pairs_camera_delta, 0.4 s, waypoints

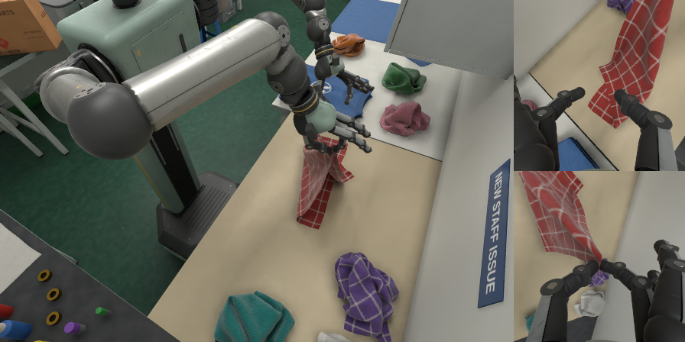R 184 -54 661, 55 56 62, 82 -21 -53, 0, tips 0 -10 143, 23 78 145, 0 7 144, -23 77 145. L 262 -222 887, 30 94 14, -95 28 13, 40, tips 0 30 145, 23 -102 129, 0 -28 146, -23 -100 131. Base. Camera 1592, -4 -59 -81

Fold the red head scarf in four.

R: position x=-3 y=-36 z=-47 rotation rx=-1.3 ry=+3.6 rz=-4.8 grip=+1 thumb thumb_x=+0 thumb_y=+18 thumb_z=-10 index index_x=+0 index_y=+0 index_z=+0 middle middle_x=+0 middle_y=-28 middle_z=-17 ring ring_x=+0 ring_y=+0 ring_z=+0 | L: position x=-7 y=+3 z=-13 rotation rx=-6.7 ry=-2.9 rz=-2.7 grip=+1 thumb thumb_x=+0 thumb_y=+0 thumb_z=+0 index index_x=+0 index_y=-1 index_z=+1 middle middle_x=+0 middle_y=+0 middle_z=+0 ring ring_x=+0 ring_y=-3 ring_z=-3 | base forward=+0 left=+0 turn_left=+0.0
